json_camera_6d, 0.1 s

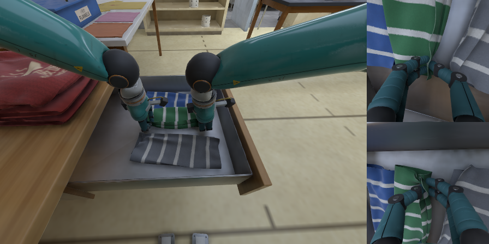R 73 4 449, 14 42 90, 11 89 -44, 0, tips 0 -8 144, 12 4 146, -12 3 145. L -129 3 454, -1 45 89, 9 89 -45, 0, tips 0 9 145, 12 -5 146, -12 -5 145. Base. Head 0 52. Camera 1038, 0 -62 -79
{"right": {"position": [0.073, 0.004, 0.449], "rotation": [0.983, -0.163, -0.080, 0.113, 0.893, -0.435], "gripper": 0.000, "thumb": [0.000, -0.008, 0.144], "index": [0.012, 0.004, 0.146], "middle": [-0.012, 0.003, 0.145]}, "left": {"position": [-0.129, 0.003, 0.454], "rotation": [0.996, -0.077, 0.056, 0.093, 0.888, -0.450], "gripper": 0.000, "thumb": [0.000, 0.009, 0.145], "index": [0.012, -0.005, 0.146], "middle": [-0.012, -0.005, 0.145]}, "base": [0.000, 0.000, 0.000], "head": [-0.001, 0.907]}

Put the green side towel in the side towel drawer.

{"right": {"position": [0.074, 0.006, 0.450], "rotation": [0.983, -0.163, -0.081, 0.112, 0.893, -0.436], "gripper": 0.000, "thumb": [0.000, 0.015, 0.130], "index": [0.012, -0.016, 0.135], "middle": [-0.012, -0.015, 0.135]}, "left": {"position": [-0.128, 0.005, 0.454], "rotation": [0.996, -0.076, 0.056, 0.093, 0.888, -0.450], "gripper": 0.000, "thumb": [0.000, -0.017, 0.129], "index": [0.012, 0.016, 0.135], "middle": [-0.012, 0.013, 0.135]}, "base": [0.000, 0.000, 0.000], "head": [-0.001, 0.906]}
